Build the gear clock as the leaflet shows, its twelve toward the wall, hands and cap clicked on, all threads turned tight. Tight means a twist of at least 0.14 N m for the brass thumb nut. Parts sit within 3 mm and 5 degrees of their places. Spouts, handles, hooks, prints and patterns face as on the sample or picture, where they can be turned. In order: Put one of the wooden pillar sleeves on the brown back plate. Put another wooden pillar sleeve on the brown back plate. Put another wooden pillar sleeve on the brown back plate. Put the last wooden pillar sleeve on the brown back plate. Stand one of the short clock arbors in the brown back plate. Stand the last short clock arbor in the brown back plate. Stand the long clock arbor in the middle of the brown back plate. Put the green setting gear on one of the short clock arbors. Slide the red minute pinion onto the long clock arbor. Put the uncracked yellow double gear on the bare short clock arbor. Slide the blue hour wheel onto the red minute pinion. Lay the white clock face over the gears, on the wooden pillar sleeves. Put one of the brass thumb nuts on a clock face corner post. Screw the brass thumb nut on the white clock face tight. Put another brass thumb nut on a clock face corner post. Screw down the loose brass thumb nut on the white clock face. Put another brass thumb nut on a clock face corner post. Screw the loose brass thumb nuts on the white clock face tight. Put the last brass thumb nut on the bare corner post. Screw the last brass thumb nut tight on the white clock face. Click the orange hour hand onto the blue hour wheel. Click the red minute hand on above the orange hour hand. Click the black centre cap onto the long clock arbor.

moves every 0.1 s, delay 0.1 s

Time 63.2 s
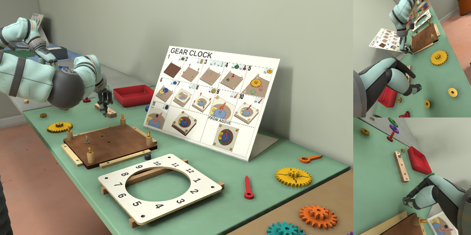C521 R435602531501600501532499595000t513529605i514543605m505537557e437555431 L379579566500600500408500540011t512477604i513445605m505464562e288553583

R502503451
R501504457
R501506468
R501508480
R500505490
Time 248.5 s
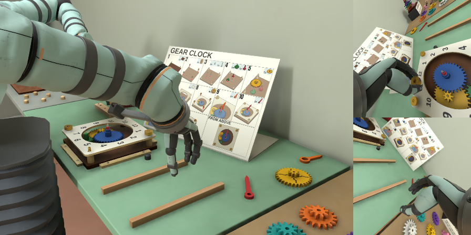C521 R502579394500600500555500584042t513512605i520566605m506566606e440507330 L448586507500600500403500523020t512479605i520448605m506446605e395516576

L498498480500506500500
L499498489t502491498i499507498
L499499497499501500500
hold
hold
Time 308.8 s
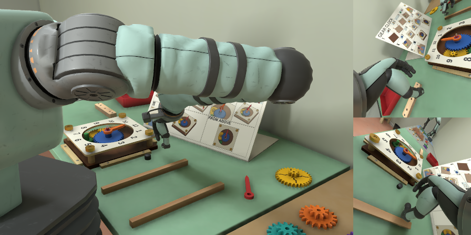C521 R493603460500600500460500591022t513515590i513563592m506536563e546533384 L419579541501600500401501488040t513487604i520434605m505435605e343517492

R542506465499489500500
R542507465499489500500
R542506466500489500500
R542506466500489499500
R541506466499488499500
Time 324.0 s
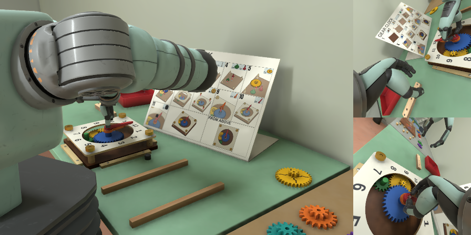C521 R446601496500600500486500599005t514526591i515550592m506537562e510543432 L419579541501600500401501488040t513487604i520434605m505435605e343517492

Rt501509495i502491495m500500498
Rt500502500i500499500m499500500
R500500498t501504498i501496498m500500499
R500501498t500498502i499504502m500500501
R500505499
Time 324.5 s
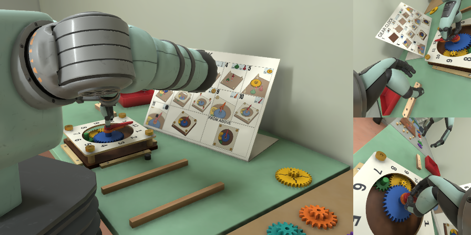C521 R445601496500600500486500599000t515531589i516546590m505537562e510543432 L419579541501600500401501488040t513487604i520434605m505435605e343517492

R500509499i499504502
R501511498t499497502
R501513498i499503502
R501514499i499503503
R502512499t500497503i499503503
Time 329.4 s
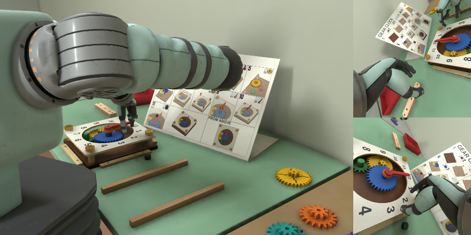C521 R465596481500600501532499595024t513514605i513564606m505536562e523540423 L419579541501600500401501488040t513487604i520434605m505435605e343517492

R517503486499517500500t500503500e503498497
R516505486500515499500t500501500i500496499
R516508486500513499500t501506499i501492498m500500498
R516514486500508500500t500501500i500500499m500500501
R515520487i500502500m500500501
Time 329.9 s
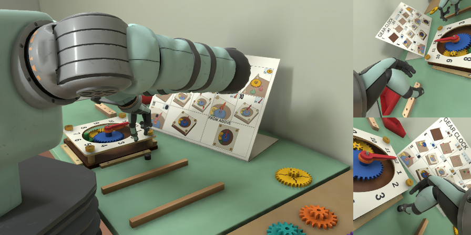C521 R474600475500600501554499584017t513518604i513558604m506536561e526541420 L419579541501600500401501488040t513487604i520434605m505435605e343517492

R510521491
R503517496i500502501
R500509499
hold
hold
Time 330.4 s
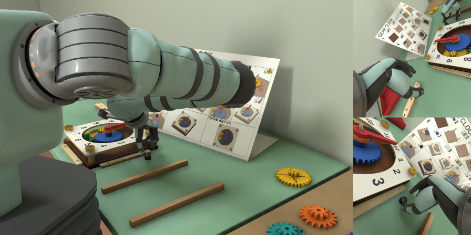C521 R477609472500600500555500583020t513517605i513562605m506536562e528547416 L419579541501600500401501488040t513487604i520434605m505435605e343517492

hold
R501503498t500503500i500497500
R501508498t500505500i500495500
R500509499t500505500i500494500
R500508499t500505500i500494500
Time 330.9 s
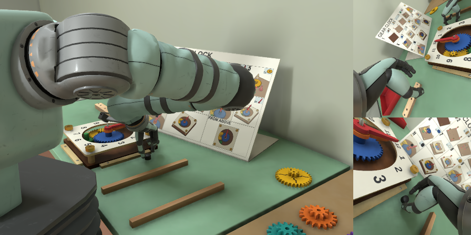C521 R478612472500600500555500583015t513520605i513559606m506536562e527548415 L419579541501600500401501488040t513487604i520434605m505435605e343517492

R500504499t500504500i500494500
R500500499t500504500i500494500
Rt499504500i500494500
Rt500501499i500498499
Rt500505499i501494498m500500499
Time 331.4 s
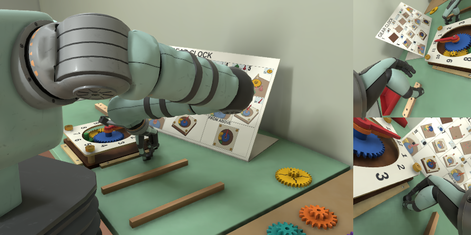C521 R477614472500600500555500583008t513524605i513552606m506536562e527549415 L419579541501600500401501488040t513487604i520434605m505435605e343517492

Rt500507498i501493497m500500497
Rt501508498i501493498
Rm500500497
Rm500500497
hold
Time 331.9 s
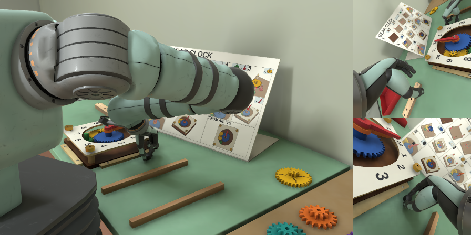C521 R478614472500600500555500583007t513525604i513551605m506537559e527549415 L419579541501600500401501488040t513487604i520434605m505435605e343517492

hold
R499485500m500500497
R496471502e501482508
R489463507
R482462512500499500500
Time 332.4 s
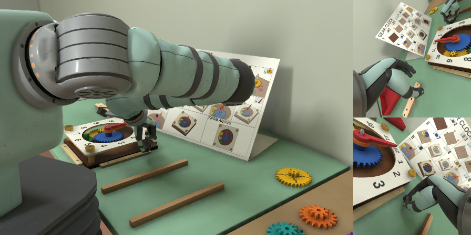C521 R476605473500600501555500583007t513525604i513551605m506537555e527546416 L419579541501600500401501488040t513487604i520434605m505435605e343517492

R481471514500492500500
R482482513500485500500
R481488514500483500500
R478491515500483500500
R475493518500483500500
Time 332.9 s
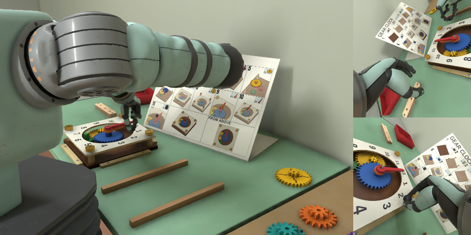C521 R464594482500600500533500594007t513525604i513551605m506537555e522539425 L419579541501600500401501488040t513487604i520434605m505435605e343517492

R473494519500483501500
R476495518501483501500
R479496516501484500500
R480498514501486500500
R481499513501489501500
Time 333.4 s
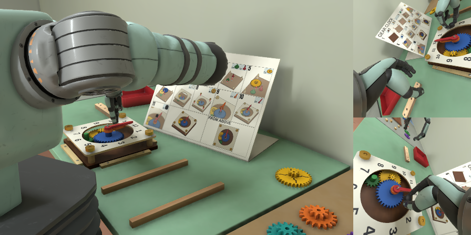C521 R450592492500600500502500600007t513525604i513551605m506537555e514539431 L419579541501600500401501488040t513487604i520434605m505435605e343517492

R485502510500494501500
R489505507
R494503503
R498500500
hold
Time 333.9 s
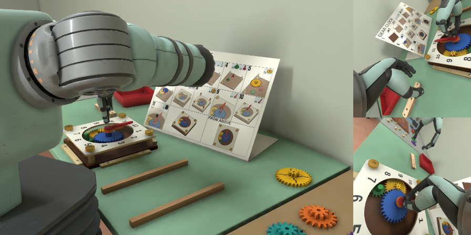C521 R444594496500600500497500600007t513525604i513551605m506537555e509541433 L419579541501600500401501488040t513487604i520434605m505435605e343517492

hold
R502499499500500498500
R502500499500500496500
R501501499
hold
R500500498
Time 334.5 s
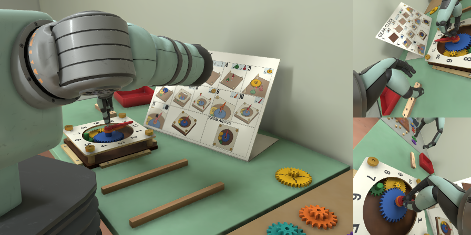C521 R445595496503600500497500600007t513525604i513551605m506537555e508541434 L419579541501600500401501488040t513487604i520434605m505435605e343517492

R500501498
R500501499
R500502499
R500503498
R501502498
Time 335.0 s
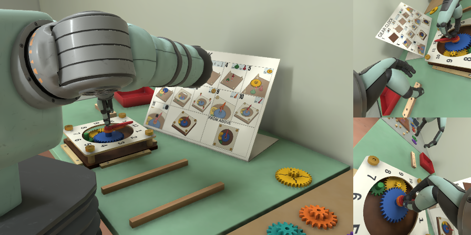C521 R445596496503600500497500600007t513525604i513551605m506537555e508542434 L419579541501600500401501489040t513487604i520434605m505435605e343517492

R501501499
hold
R500499498
hold
hold
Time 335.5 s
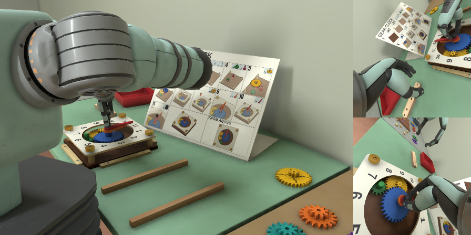C521 R445597496503600500497500600006t513525604i513551605m506537555e508542434 L419579541501600500401501488040t513487604i520434605m505435605e343517492

R501499499t501505499i501495499
R501500499t500502500i500498500
Rt500499500i500501500
Rt500498500
Rt500498500i500502500
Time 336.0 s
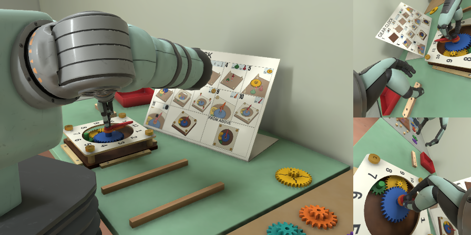C521 R445598496503600500497500600008t513524604i513553606m506537555e508543433 L419579541501600500401501488040t513487604i520434605m505435605e343517492

R500497498t500497500i500502500e500496502
R500489498500500502500t500497500i500505500
R501483499500500503500m500500504
R501487499501500502500
R500494498m500500505
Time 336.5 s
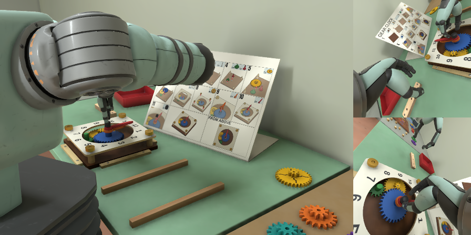C521 R445593496500600500497500600014t513521604i513558606m506537558e509540434 L419579541501600500401501488040t513487604i520434605m505435605e343517492

Rm500500502
Rm500500502
Rt500503500i500496500m499500503
R501499499t500505500i500494500
Ri500494500
Rt499504500i500494500
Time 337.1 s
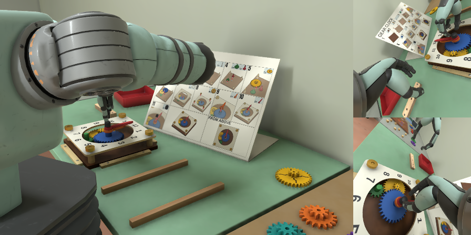C521 R445593496500600500497500600009t513524604i513554606m505536562e510540434 L419579541501600500401501488040t513487604i520434605m505435605e343517492

R500499498t500504500i501494500
Rt500504500i501493500
Rt500504500i501493499
Rt500504500i501494499
Rt500504500i500496499
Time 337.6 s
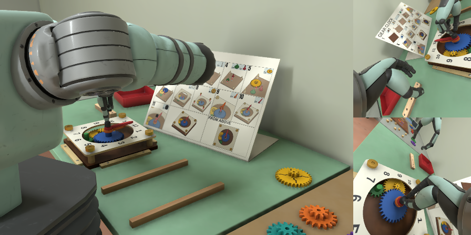C521 R445593496500600500497500600000t513530604i514544605m505536563e510540434 L419579541501600500401501488040t513487604i520434605m505435605e343517492

R500500499t500504500
R500502498t500505500
R500504498t500505500
R501506498t500503499i500497499
R501508498t500506497i501493497m500500498
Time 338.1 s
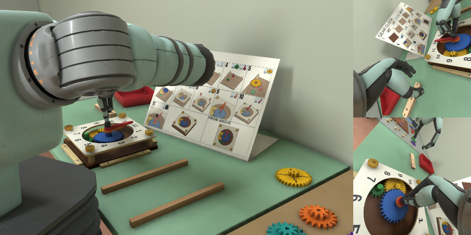C521 R445595496500600501497499600000t512533605i514544605m505536563e509541433 L419579541501600500401501488040t513487604i520434605m505435605e343517492

R500509498m501500497
Rt501507497
Rm500500498
R501504498
R501499497
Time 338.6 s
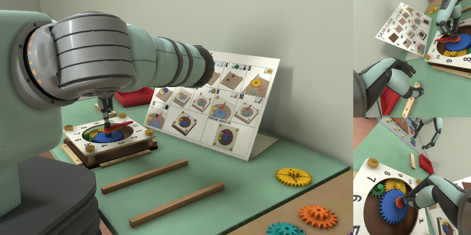C521 R445595496500600501497499600000t512532604i514543605m505537559e509541433 L419579541501600500401501488040t513487604i520434605m505435605e344518492

R500493498
R500486498
R500480498t501507498i501494498m500500499
R500478497t501508498i501493498m500500498
R501486498t501509497i501491497
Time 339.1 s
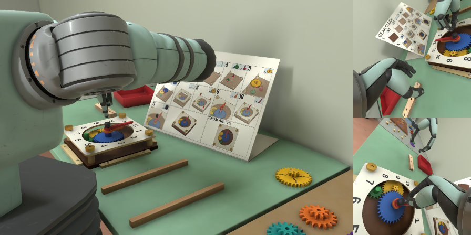C521 R445588496500600500497500600000t513534604i514542605m505537558e510537434 L419579541501600500401501489040t513487604i520434605m505435605e343517492

R501494499t501510497i502490496m500500498
Rt501511496i502489495m500500498
Rt502512496i502488495
R502498498500499500500t502513495i502488495
R513495492500494500500t502505497i501496498m500500501
